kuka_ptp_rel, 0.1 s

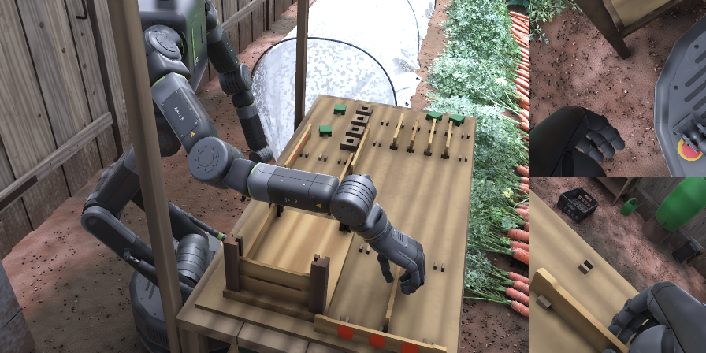R joints 51 49 -16 45 55 -62 -19, 570 -601 905, 0 0 -100, 99 -12 0, 13, tips 15 33 124, 21 60 125, 4 61 125, -13 62 121, -27 64 109. L joints 22 20 -97 34 65 -25 28, 171 250 411, -65 5 -76, -76 8 65, 42, tips 15 -18 125, 21 -75 125, 4 -75 125, -12 -76 122, -27 -78 109. Torso joints 325. Base. Camera 368 -1355 1672, -7 82 -57, 100 8 -1

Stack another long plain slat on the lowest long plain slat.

R: PTP_REL {A1 0.22, A2 -0.19, A3 -0.07, A4 -0.45, A5 -0.07, A6 0.17, A7 -0.21}
R: GRIP(4.5)
R: SET_thumb({thumb_x 1.0, thumb_y 5.6, thumb_z -2.0})
R: SET_index({index_x 0.0, index_y -2.7, index_z -1.0})
R: SET_middle({middle_x 0.0, middle_y -1.0, middle_z -1.0})
L: GRIP(41.5)
